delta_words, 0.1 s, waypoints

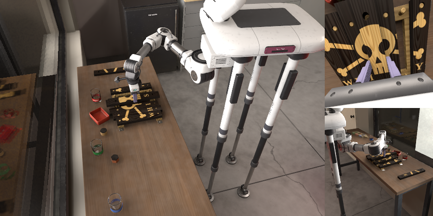R -163 1007 1159, -1 100 6, -25 -6 97, 41. Base. Camera 1073, 0 69 73, 100 0 0

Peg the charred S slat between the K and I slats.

R down 15 away 1 tipnear 1 close 15 B500500500
